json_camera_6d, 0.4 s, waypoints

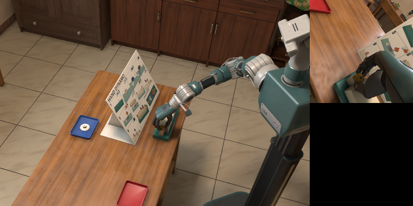R 38 118 1869, -6 70 71, -96 16 -23, 18, tips 16 30 124, 23 63 125, 6 63 125, -10 40 61, -21 39 55. Base. Camera 1481, 6 -71 -70
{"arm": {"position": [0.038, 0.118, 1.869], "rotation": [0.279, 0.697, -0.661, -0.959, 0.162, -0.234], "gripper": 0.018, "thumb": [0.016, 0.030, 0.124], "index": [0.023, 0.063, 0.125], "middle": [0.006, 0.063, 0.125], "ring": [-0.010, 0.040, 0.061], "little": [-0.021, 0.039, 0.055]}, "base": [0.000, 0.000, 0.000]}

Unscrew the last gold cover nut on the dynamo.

{"arm": {"position": [0.035, 0.117, 1.867], "rotation": [0.806, 0.452, -0.382, -0.589, 0.547, -0.595], "gripper": 0.003, "thumb": [0.015, 0.040, 0.121], "index": [0.023, 0.058, 0.124], "middle": [0.006, 0.059, 0.123], "ring": [-0.010, 0.041, 0.057], "little": [-0.021, 0.040, 0.052]}, "base": [0.000, 0.000, 0.001]}
